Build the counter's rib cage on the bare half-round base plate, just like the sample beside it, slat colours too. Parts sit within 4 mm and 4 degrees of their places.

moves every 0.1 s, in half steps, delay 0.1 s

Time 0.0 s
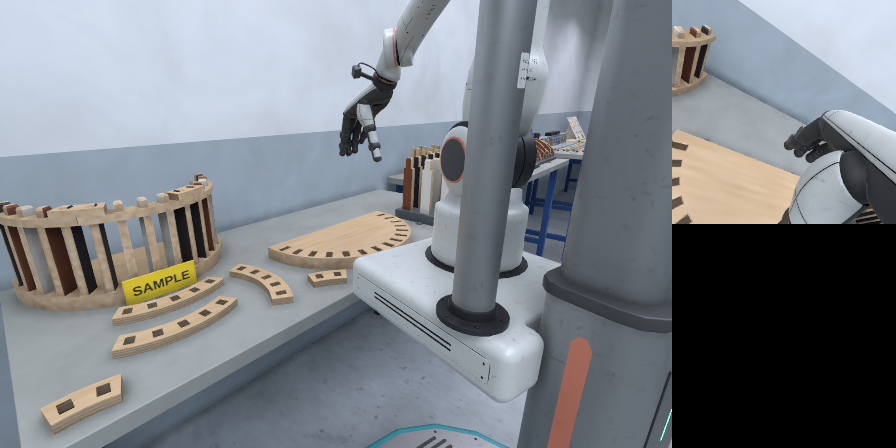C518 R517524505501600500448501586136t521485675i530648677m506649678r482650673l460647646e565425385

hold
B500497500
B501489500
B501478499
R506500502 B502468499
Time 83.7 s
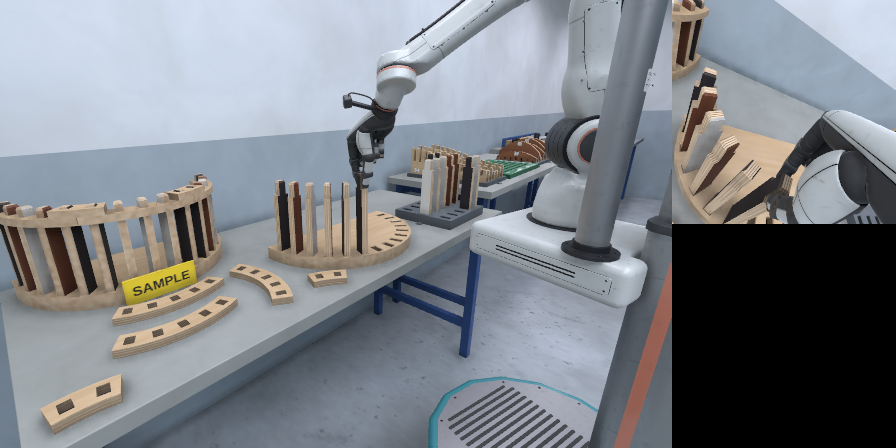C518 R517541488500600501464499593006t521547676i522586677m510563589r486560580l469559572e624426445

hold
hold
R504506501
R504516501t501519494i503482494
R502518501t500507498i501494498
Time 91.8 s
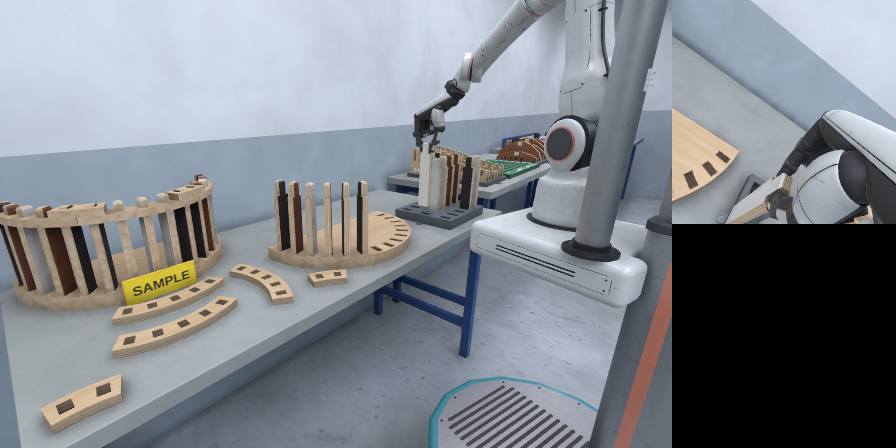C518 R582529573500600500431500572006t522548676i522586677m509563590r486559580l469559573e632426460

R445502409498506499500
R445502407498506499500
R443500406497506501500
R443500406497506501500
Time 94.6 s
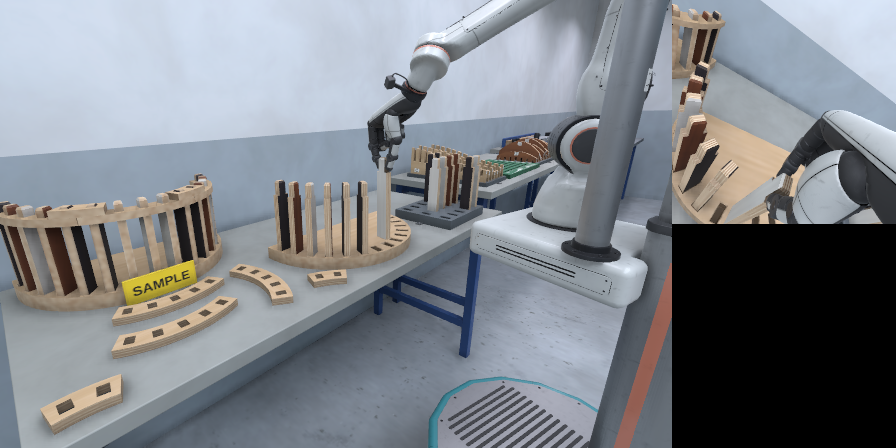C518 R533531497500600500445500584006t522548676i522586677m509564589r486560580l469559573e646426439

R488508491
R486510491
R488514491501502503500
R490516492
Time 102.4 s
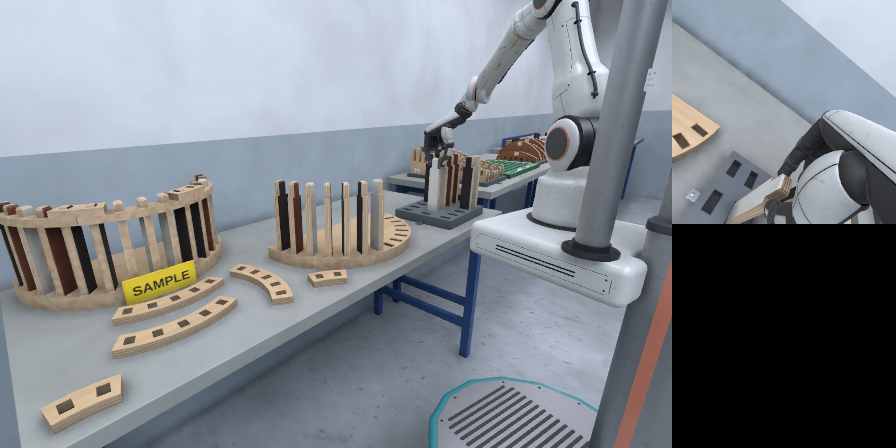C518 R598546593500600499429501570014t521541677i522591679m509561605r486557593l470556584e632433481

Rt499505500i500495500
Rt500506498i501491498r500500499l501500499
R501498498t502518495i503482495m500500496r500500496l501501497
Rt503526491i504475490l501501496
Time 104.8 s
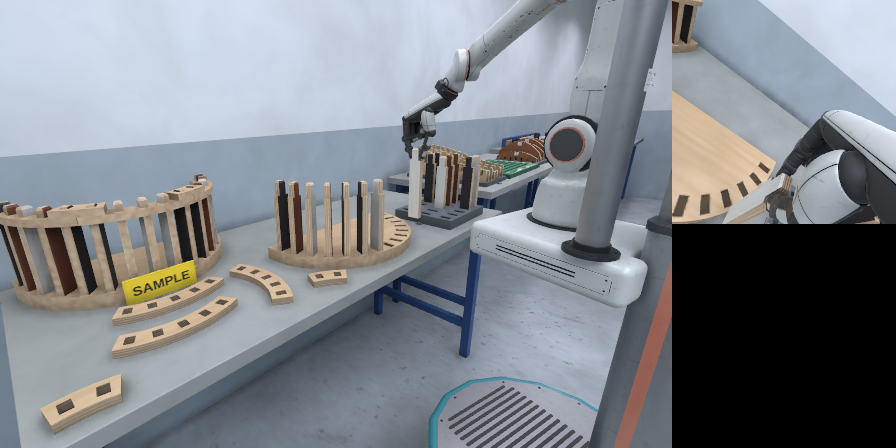C518 R566530542500600501429499571007t522547676i522586678m510564589r486561580l469559572e638425438

R443500408t502513496i502485495
R443500406i502486496
R445500409496500500500t501513497
R448500416t501514496
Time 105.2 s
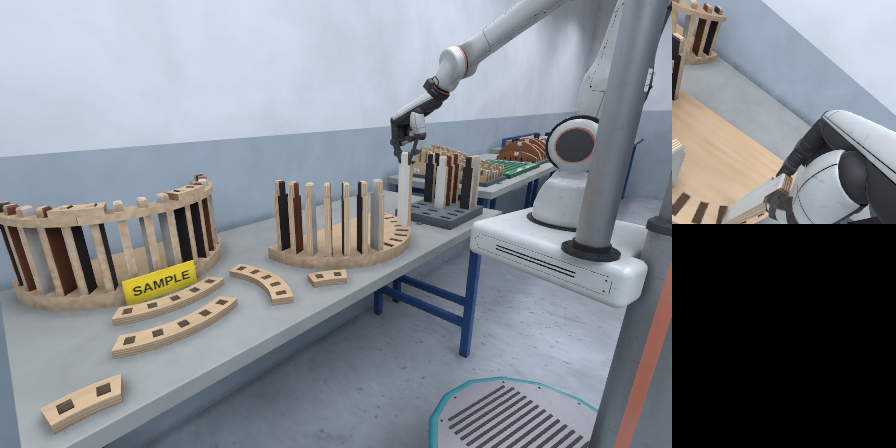C518 R553530521500600502429499570007t522546676i522586678m510564589r486561580l469559572e646426431

R453502425
R465502444t502513497i502487496
R479500466
R491498484t501511497i501488496
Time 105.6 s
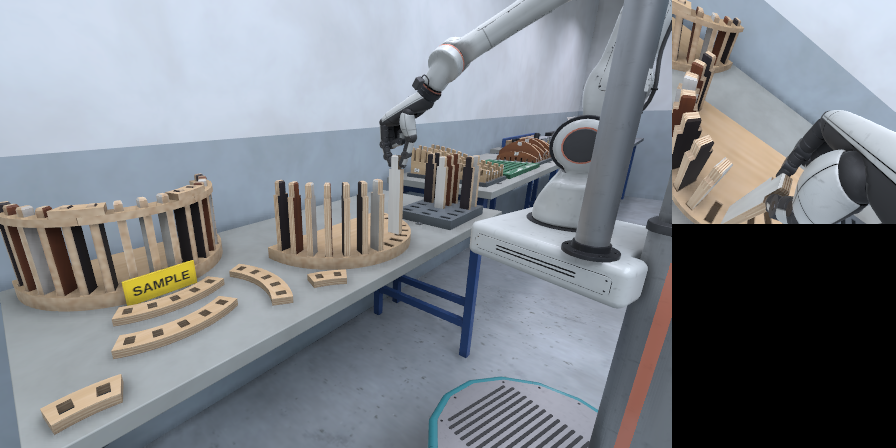C518 R543531507500600501429499570007t522546677i522586679m510564589r486561580l469559572e651427433

R498498495
Rt501510497i501490497
hold
Rt501512497i502488497
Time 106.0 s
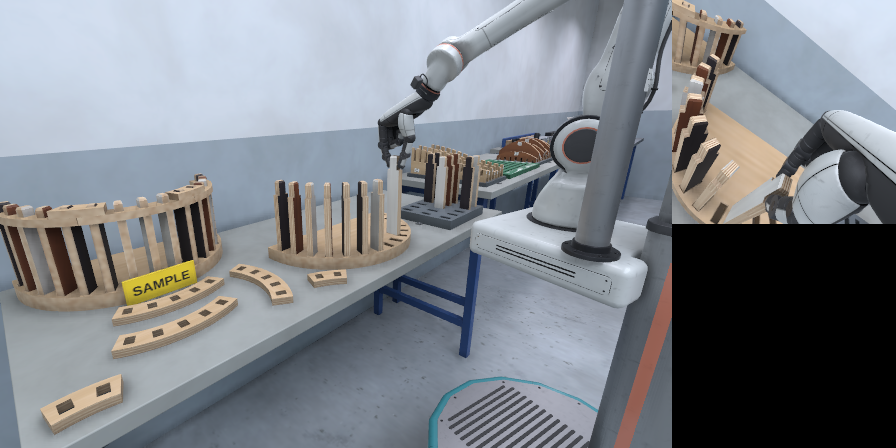C518 R542531505500600500429500570008t522546677i522586678m510564589r486561580l469559572e651427433

Rt501514496i502487496
R503500503
Rt501512496
Rt501512497i502488497
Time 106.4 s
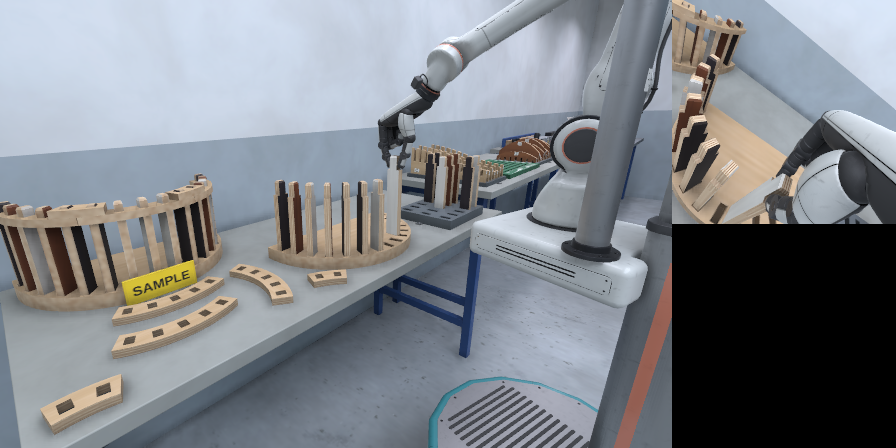C518 R543531505500600500429500570007t522546677i522586678m510564588r486561580l469559572e651427433

hold
Rt501514496i502486496
Rt501513497i502487496
R500500500t501511497i502489496
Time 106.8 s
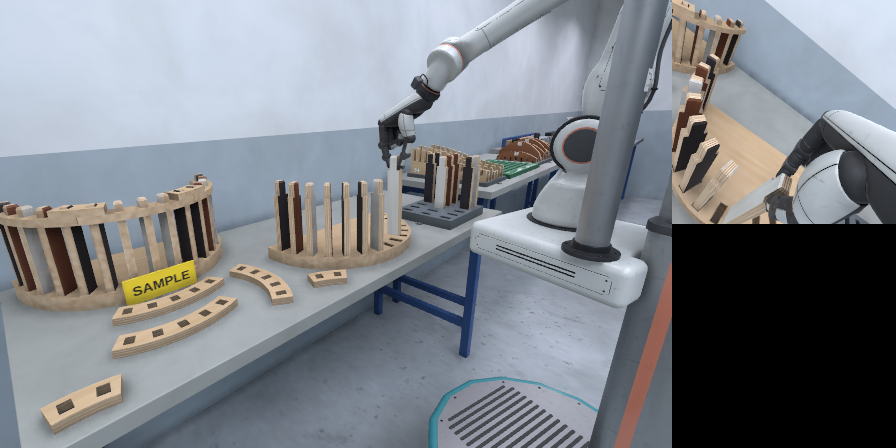C518 R543531505500600500429500570007t522546677i522586679m510563588r486561580l469559572e651427433

R496502494t501510498
R493504491501500503500t501509497i501491497
R492508488t501512497i501488497
R491512490t502516496i502486496
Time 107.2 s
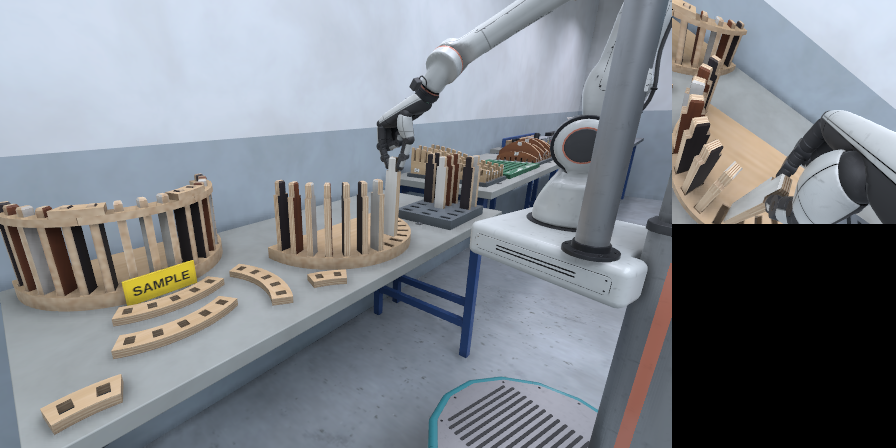C518 R541532504499600501429499570008t522546677i522586678m510564588r486561580l469559572e651427434

R491516490502498501500t502517495i503483495
R493516491t501515496i502484495
R496514494501500503500t501513496i502486495
R498514499t501512497i501487496
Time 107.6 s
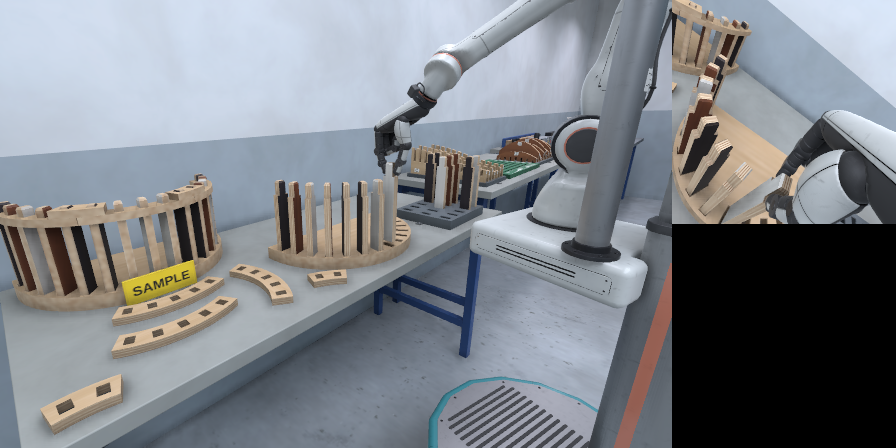C518 R539535502499600502428498570007t522547677i522586678m510563588r486561580l469559572e649426435

R502514501t501511497i502488497
R502512501t501513496i502487496
R503512499
R502514501t501511497i502488496
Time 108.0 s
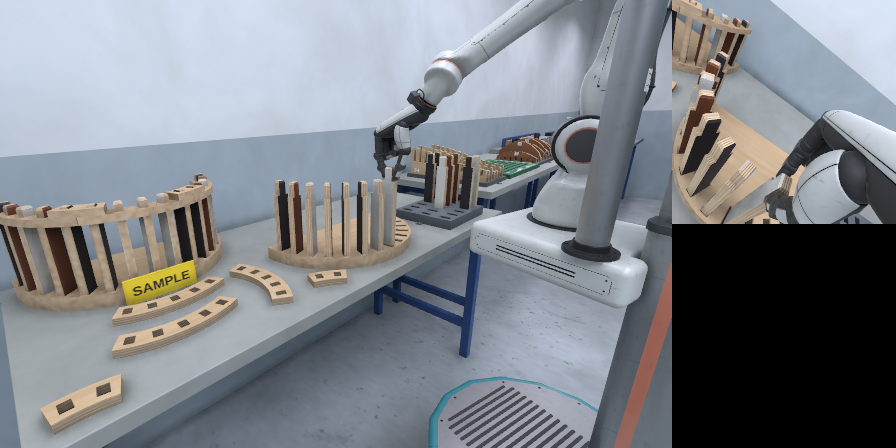C518 R539539502498600502429497570007t522546677i522586678m510563588r486561580l469559572e648426436

R502518501
R502514501t501514496i502486496
R502504501t501515495i502484495
R502500501t501516495
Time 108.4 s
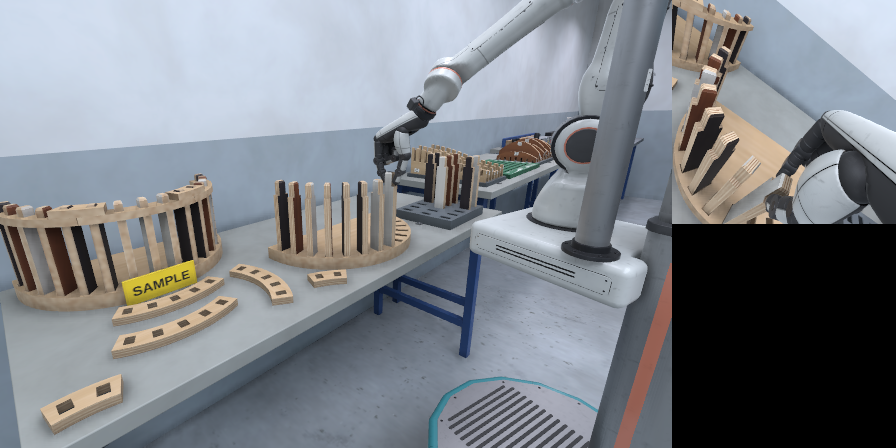C518 R539542502498600501429497570007t522546676i522586678m510563588r486561580l469559572e646426437

hold
Ri503483495
R502502501t502516495
R502512501
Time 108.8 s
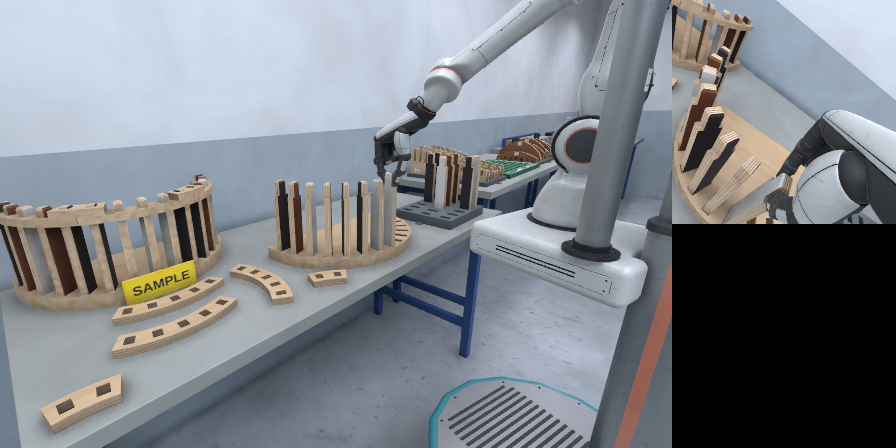C518 R539542502498600502429497570007t522547676i522586678m510563588r486561580l469559572e646426437

R502518501t501508498i501491498
R502516501t499500500i499500500
R502508501t500499500i500501500
R502502501t500498500i500501500
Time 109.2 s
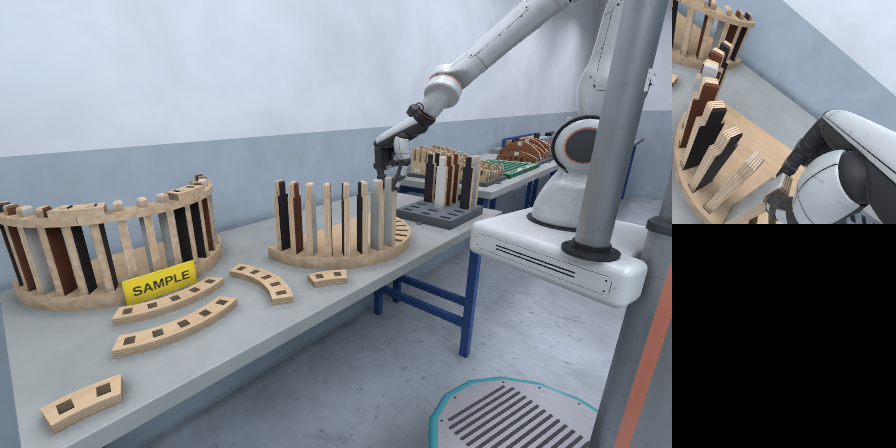C518 R539546502498600501429497570009t522545677i522587679m510563588r486561580l469559572e644425438

Rt500498500i500502500
Rt500498500i499503500
Rt500492500i499508499m500499506r500497504l501498504
Rt500491500i500509499r500496505l500498504
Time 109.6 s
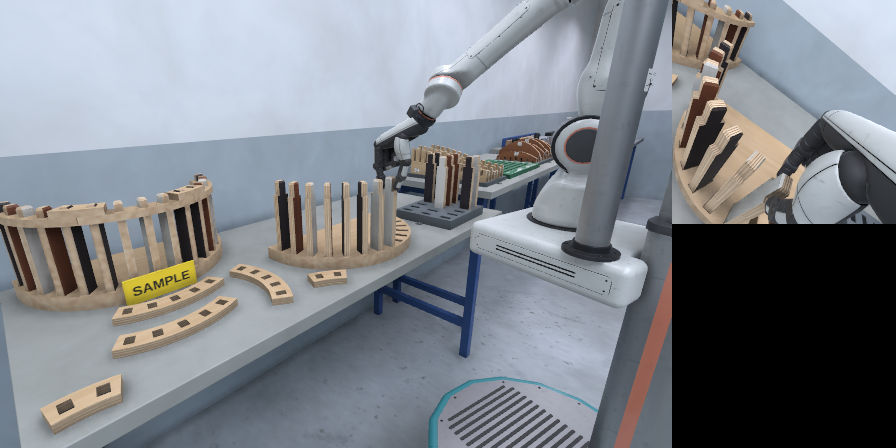C518 R539546502498600502429497570013t522543677i522590679m510563589r486561580l469559572e644425439

Rt500493500m499499511r500497509l501498508
Ri500503500m499499506r500499507l501498506
Rm500500503r500500506l500500504
Rm500500503l500500502
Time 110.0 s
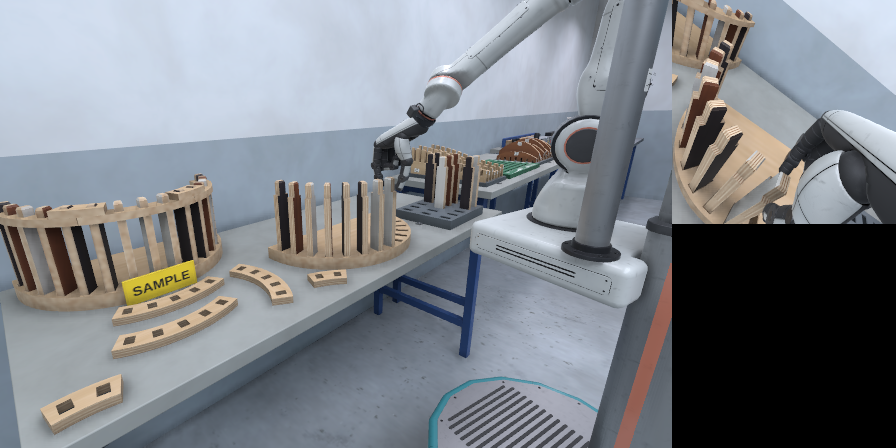C518 R539546502498600502429497570024t521535676i522599678m509562599r486557589l470556581e644425439

Rr500500503l500500503
Rm500500503r500500503
Rm500500503
Rm500500503l501500501
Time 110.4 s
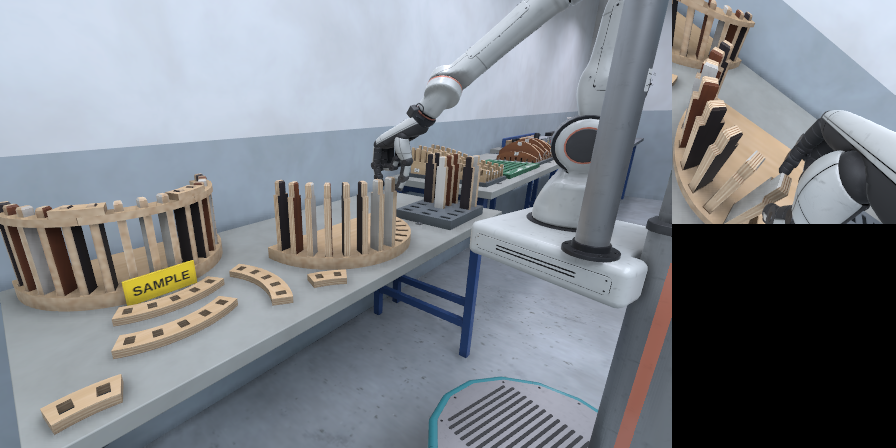C518 R539546502498600502429497570024t521535677i522599678m509561602r486557593l469556584e644425439

R501492498m500500503
R501476498m500501502
R502456501
R504440501
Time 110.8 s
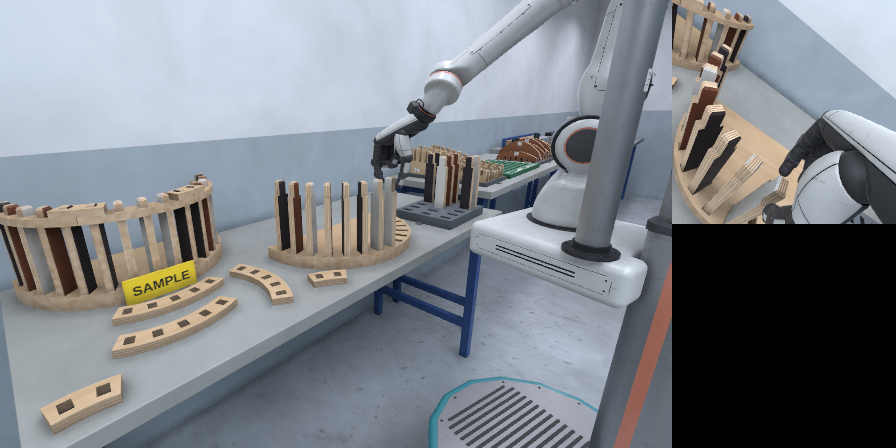C518 R539542502498600502429497570024t521534677i522599678m509562605r486557594l470556585e645426438

R511444511
R520458527
R531478548
R543492567
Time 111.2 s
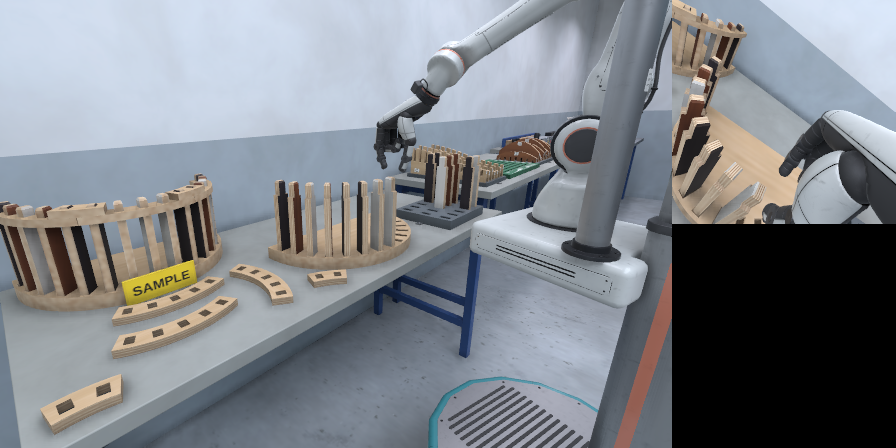C518 R542532506498600502429497570025t521534677i522599678m509562605r486557594l470556585e651427434

R554500578
R558502584501500498500
R559500586
R561500589
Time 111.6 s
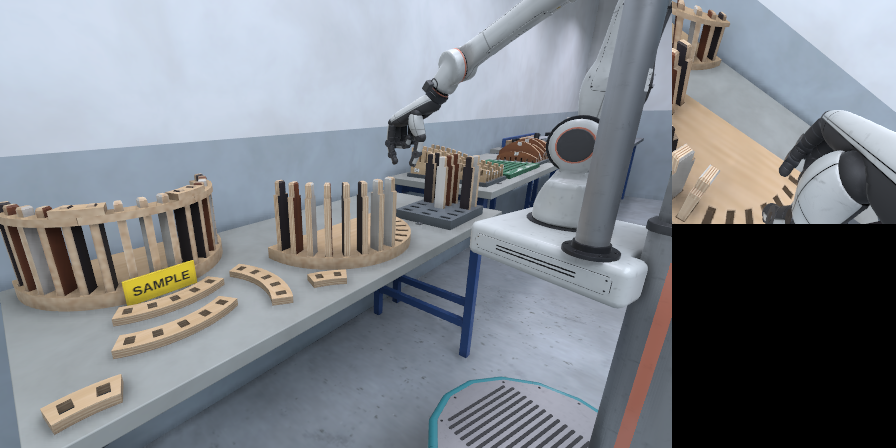C518 R553532523498600501429498570025t521534677i522599678m509562605r486557594l470556585e646426432

R561502587
R561502589
R561502589
R559502586
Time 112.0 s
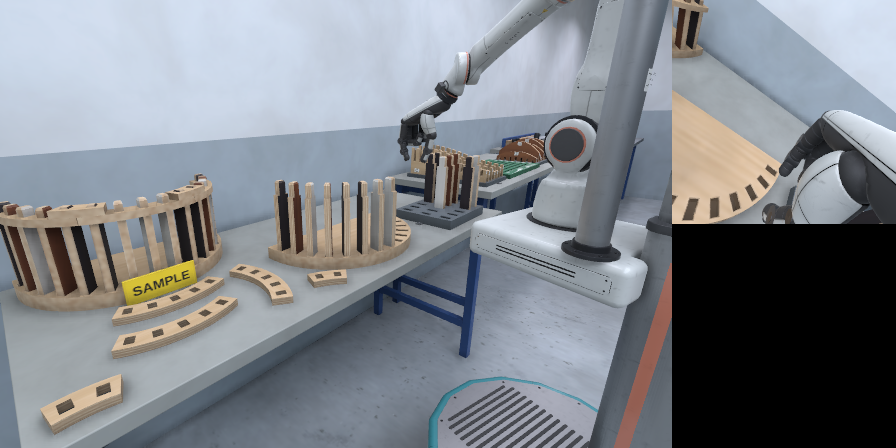C518 R566532543498600500429499570025t521534677i522599678m509562605r486557594l470556585e639425437

R559502586
R559500586
R559500586
R560502585
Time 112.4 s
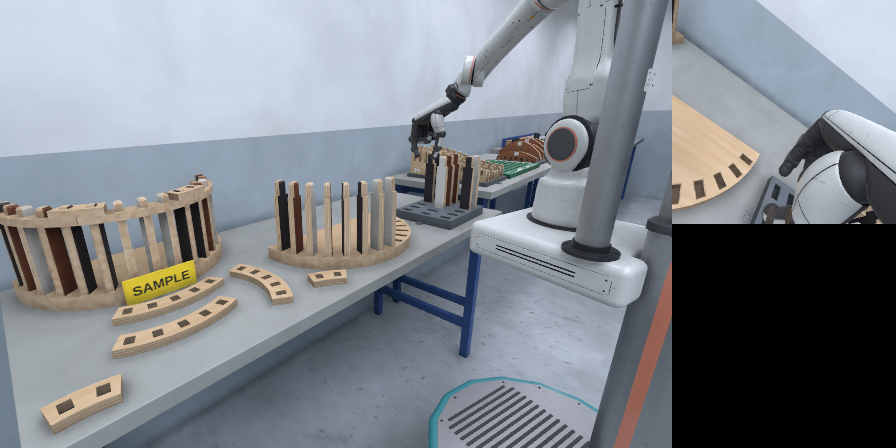C518 R580533562498600500429499570025t521534677i522599678m509562605r486557594l470556585e634425449

R560502585
R557500586
R557500586
R558500584
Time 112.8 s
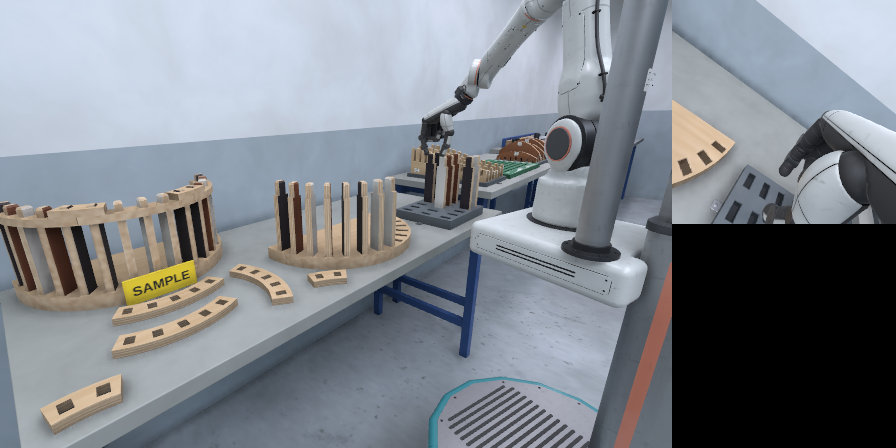C518 R593534582499600500429499570025t521534677i522599678m509562605r486557594l470556585e633428465

R556500579501502498500
R550498572
R540498558
R528498538503500499500
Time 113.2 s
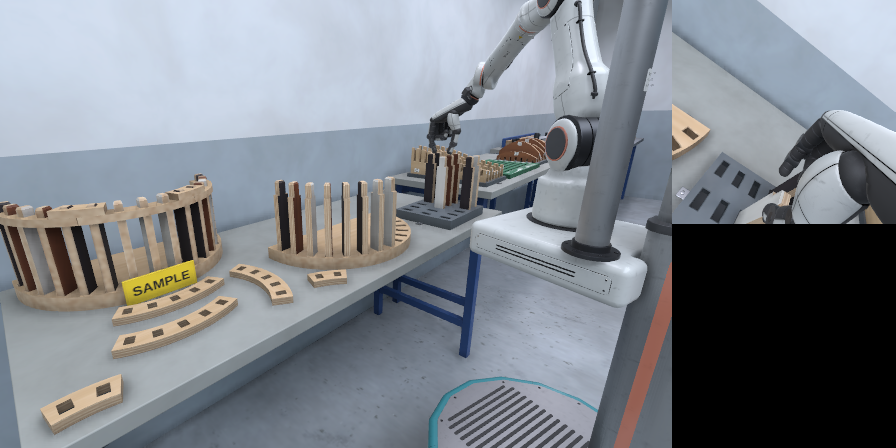C518 R605534599499600499429500570025t521534677i522599678m509562605r486557594l470556585e634433480

R516498521
R506498507
hold
hold
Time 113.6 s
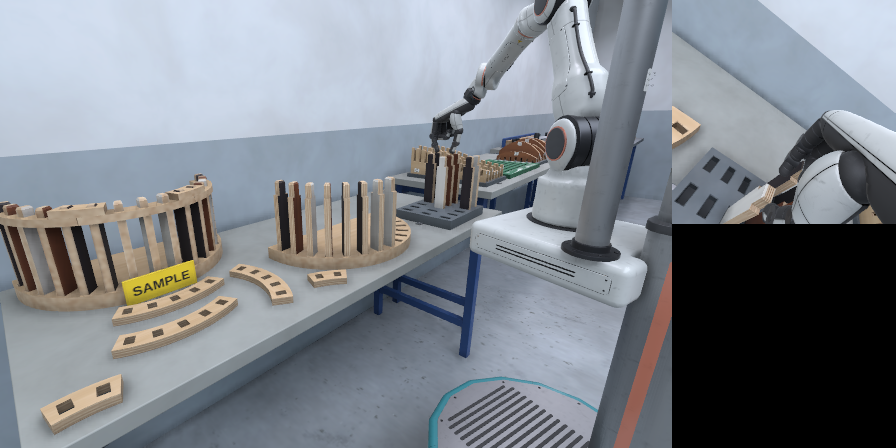C518 R608534603500600499429500570025t521534677i522599678m509562605r486557594l470556585e635435485

hold
hold
hold
R500496496
hold
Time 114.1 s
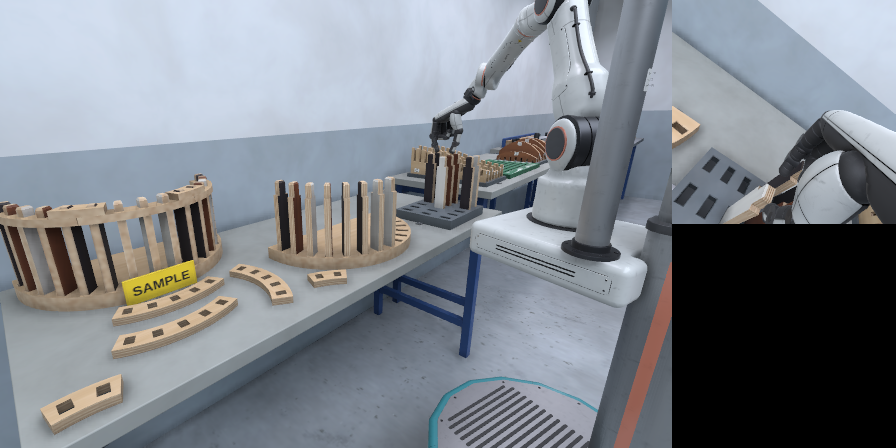C518 R607534603500600500429500570025t521534677i522599678m509562605r486557594l470556585e635435485

R500496496
hold
hold
R500514500t500503500i500498500
R500528500i500497500
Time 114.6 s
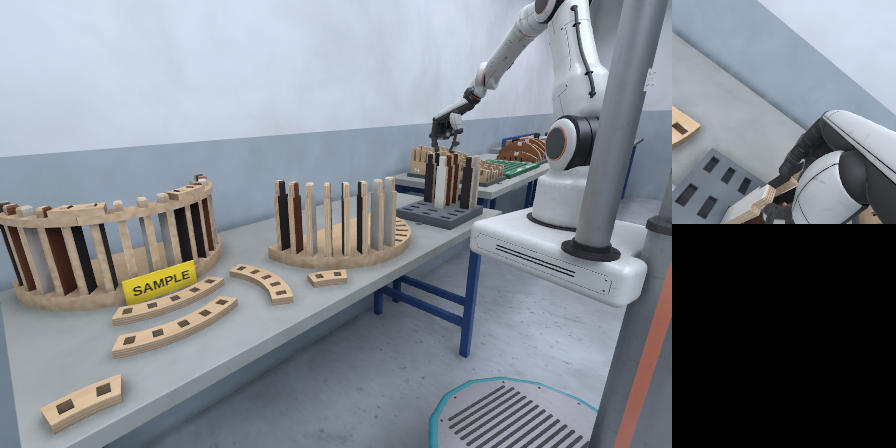C518 R607534603500600500429500570025t521534677i522599678m509562605r486557594l470556585e635435484

R500540500t501512498i501489498m500500497r500500497l500500498
R501544498t500503500i500496500m499500500r500499500l500499500
R501540498t500506500i500493500m500500501r500500501l500500501
R501528498t499498500i499500500m500500502r500500501l500500501
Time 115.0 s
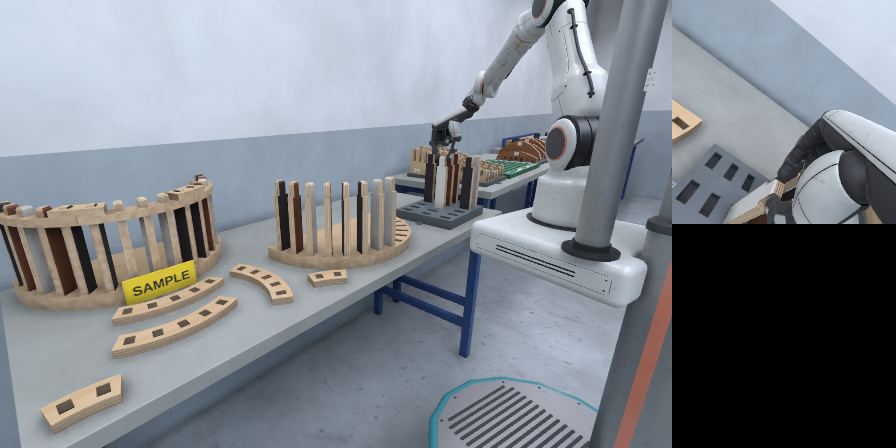C518 R607542603500600499429500570012t522543676i522591677m509562603r486557592l470556583e635437488

R501514498t500508498i501491498m500500498r500501497l501501498
Rt499500500i500499500m500500501r499500500l501500500
Rt500501501i500499501m500500501r500500501
Rt500503499i500497499m500500501r500500501l500500501
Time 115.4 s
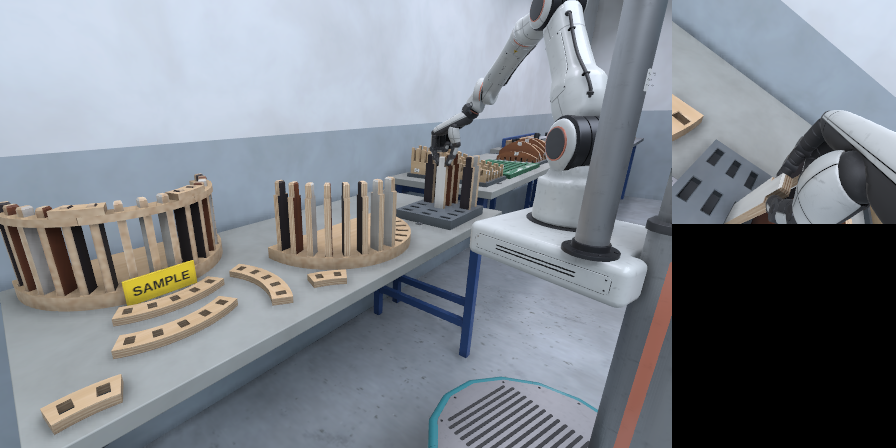C518 R607547603500600500429500570009t522545675i523588677m509562604r486557592l470556583e635438489

Rt502517495i502484495m500500496r500500496l500500497
Rt503527491i504474490l501500496
Ri504475491m500500495r500500496l501501496
Rt502525492m500500495r500500496l501501496
